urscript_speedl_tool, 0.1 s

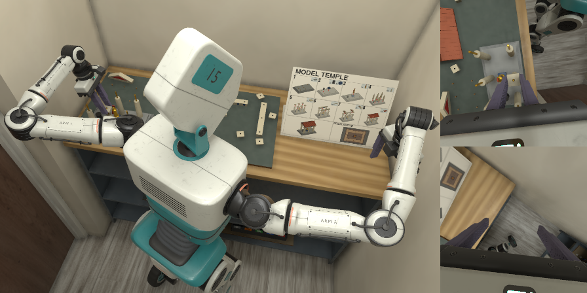R 548 911 606, 9 100 2, 26 0 -97, 128. L -441 1003 962, 20 98 -4, -19 0 -98, 30. Base. Camera 2030, 1 79 61, 100 -2 0

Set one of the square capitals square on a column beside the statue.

speedl(in_tool([0.000, 0.000, 0.000, 0.00, 0.00, 0.00]), a=5) # right
rq_move(0) # right
speedl(in_tool([-0.008, -0.002, 0.022, 0.00, 0.00, 0.00]), a=5) # left
rq_move(217) # left
set_base([0.000, 0.000, 0.00])
